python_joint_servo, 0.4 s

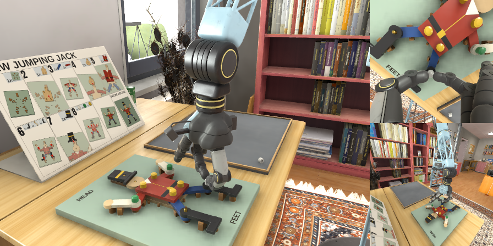R joints 13 54 21 102 -38 31 117, 720 19 54, 0 -3 -100, 11 -99 3, 8, tips 0 -18 158, 30 116 164, 0 13 160, -30 115 165. Torso joints 661. Base. Camera 931 579 421, -25 -90 -35, -96 28 -1
arm.servo_j([0.234, 0.943, 0.368, 1.785, -0.672, 0.546, 2.048])
arm.gripper.move(0.008)
arm.move_thumb(0.000, -0.018, 0.158)
arm.move_index(0.030, 0.116, 0.164)
arm.move_middle(0.000, 0.013, 0.160)
arm.move_ring(-0.030, 0.115, 0.165)
torso.move(0.661)
base.move(0.000, 0.000, 0.000)

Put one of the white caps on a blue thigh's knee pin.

arm.servo_j([0.234, 0.945, 0.366, 1.784, -0.673, 0.544, 2.047])
arm.gripper.move(0.012)
arm.move_thumb(0.000, -0.020, 0.158)
arm.move_index(0.030, 0.112, 0.167)
arm.move_middle(0.000, 0.015, 0.160)
arm.move_ring(-0.030, 0.111, 0.168)
